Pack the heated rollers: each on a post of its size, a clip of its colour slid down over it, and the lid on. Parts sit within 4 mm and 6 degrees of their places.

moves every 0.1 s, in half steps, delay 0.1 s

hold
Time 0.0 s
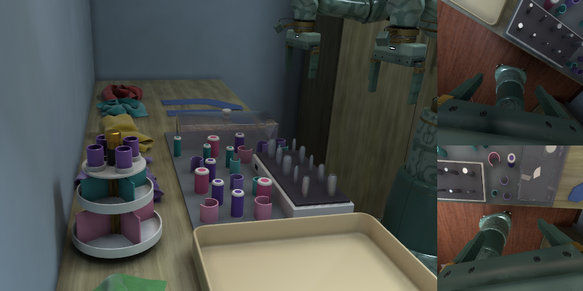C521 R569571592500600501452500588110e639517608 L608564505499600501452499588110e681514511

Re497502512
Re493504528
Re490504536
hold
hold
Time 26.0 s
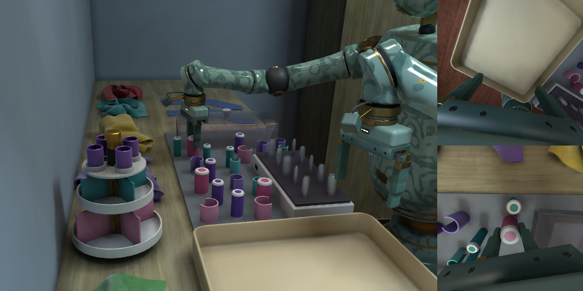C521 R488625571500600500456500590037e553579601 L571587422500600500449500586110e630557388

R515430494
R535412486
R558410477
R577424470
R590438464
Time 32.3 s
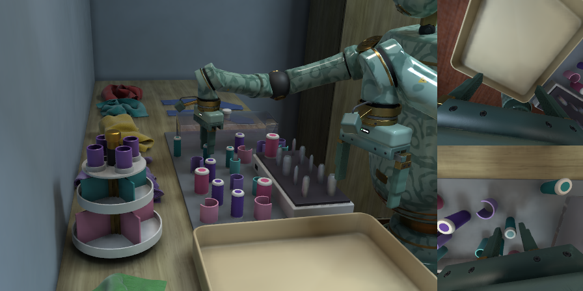C521 R499625555500600500456500590036e553582600 L571587422500600500449500586110e630557388

hold
hold
R501500502500500500479
hold
hold
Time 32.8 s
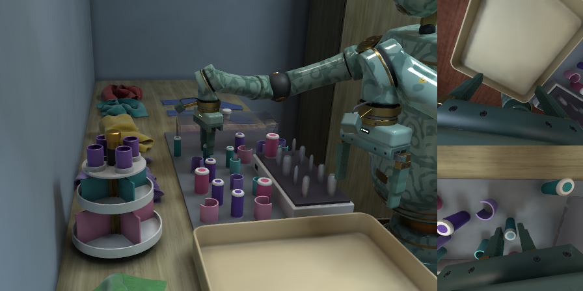C521 R498625555500600500456500590022e554583599 L571587422500600500449500586110e630557388

hold
R504494499
R510466493500498500492
R522436481
R541422461500496500500
R561428445500494500500
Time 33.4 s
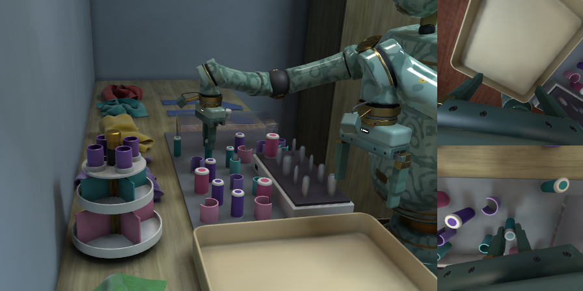C521 R501616552500600500455500589022e552577600 L571587422500600500449500586110e630557388

R571438434500494500500
R576448431499494498500
R579454428499492498500
R583458425499492498500e486466466
R584464422499492498500e488470456
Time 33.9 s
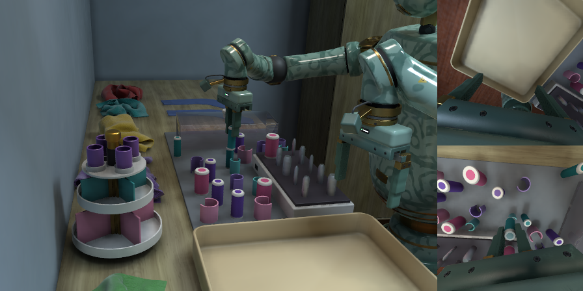C521 R520602534499600500450499586022e548567596 L571587422500600500449500586110e630557388

R584470422499492498500e488468449
R584472422499492498500e490468443
R584476422499492498500e495472437
R586482422499494498500e497474430
R584486422500494500500e502478425
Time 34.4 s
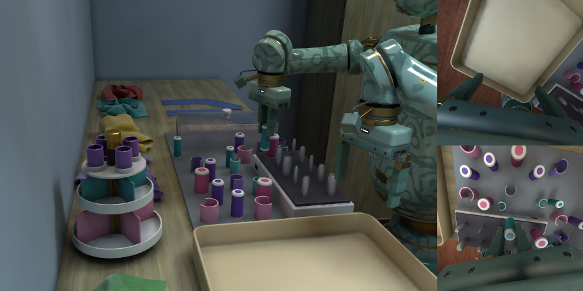C521 R542595514500600500444500583022e546559581 L571587422500600500449500586110e630557388

R574492431
R561494445498496501500
R537498469
hold
R500498500499500498500
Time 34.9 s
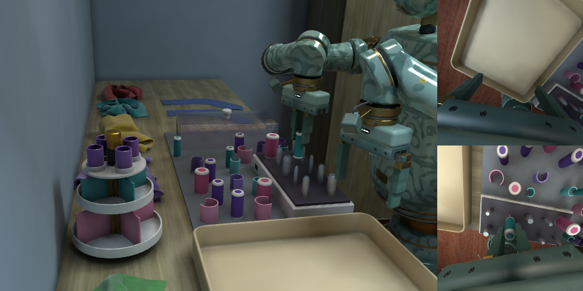C521 R557593500499600500441499581022e547556569 L572587422500600500449500586110e630557388

hold
hold
R500512500
R498526499
R498536499
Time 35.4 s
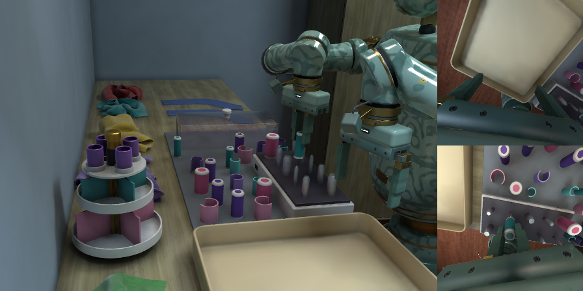C521 R556595500500600500441500581022e548558569 L572587422500600500449500586110e630557388

R498538501e504540501
R501546502e505548503
R501552502e507550504
R501552502e509546504
R501544502500500500510e509540504
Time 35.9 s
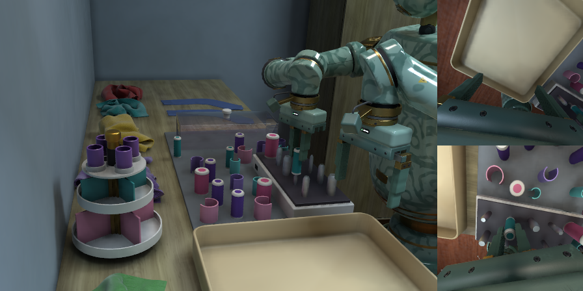C521 R556607500500600500441500581022e549569570 L571587422500600500449500586110e630557388

R502528501500500500508
R500512500
hold
hold
hold
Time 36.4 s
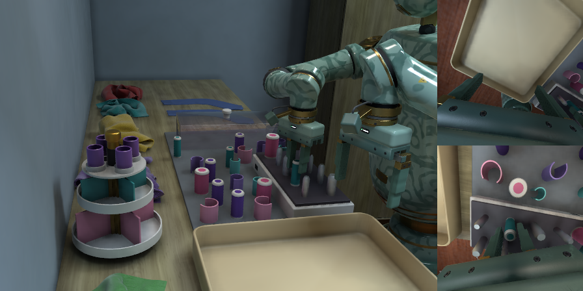C521 R556612500500600500441500581030e550573570 L571587422500600500449500586110e630557388

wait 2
R502468499
R498440501500498500503
R478438496500494500500
R452458491500490500518e499478488
R427496483500484500500e507516481
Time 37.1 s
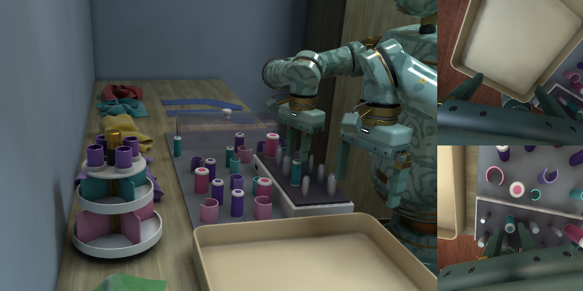C521 R552602499500600500439500579047e548564569 L572587422500600500449500586110e630557388

R418532482500480500500e514546475
R434556487501482502500e519560478
R457562494499486502500
R481542497
hold
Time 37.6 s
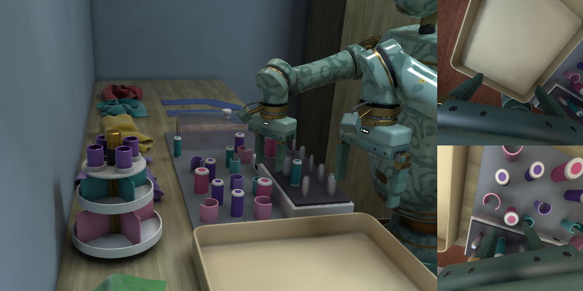C521 R536612496501600500428500570051e552576564 L571587422500600500449500586110e630557388

hold
hold
R500526500
R500550500
R501554502
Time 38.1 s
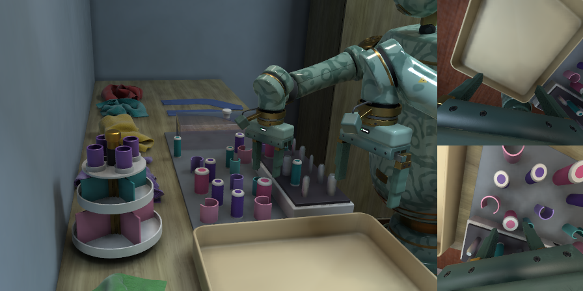C521 R536617496500600500428500570051e554580564 L572587422500600500449500586110e630557388

R502538501
R501524502
R500516500
hold
hold
